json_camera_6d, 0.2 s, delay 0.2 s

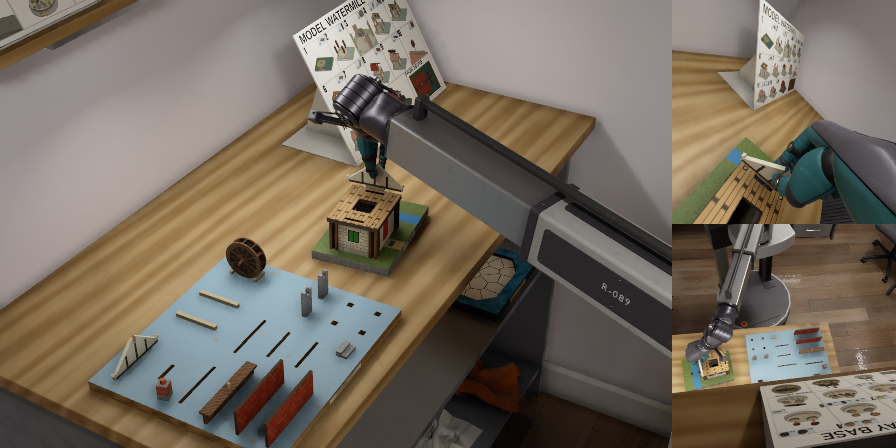R 71 -101 1872, 4 81 58, 36 -55 75, 1, tips 15 39 122, 23 55 121, 6 55 124, -8 28 65, -17 31 57. Base. Camera 1954, -2 -83 -56
{"arm": {"position": [0.071, -0.101, 1.872], "rotation": [-0.932, -0.182, 0.312, 0.360, -0.552, 0.752], "gripper": 0.001, "thumb": [0.015, 0.039, 0.122], "index": [0.023, 0.055, 0.121], "middle": [0.006, 0.055, 0.124], "ring": [-0.008, 0.028, 0.065], "little": [-0.017, 0.031, 0.057]}, "base": [0.000, 0.000, 0.000]}

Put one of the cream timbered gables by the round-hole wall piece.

{"arm": {"position": [0.071, -0.097, 1.876], "rotation": [-0.929, -0.184, 0.321, 0.368, -0.544, 0.754], "gripper": 0.000, "thumb": [0.017, 0.058, 0.114], "index": [0.022, 0.049, 0.119], "middle": [0.005, 0.043, 0.118], "ring": [-0.008, 0.028, 0.064], "little": [-0.017, 0.031, 0.057]}, "base": [0.000, 0.000, 0.000]}
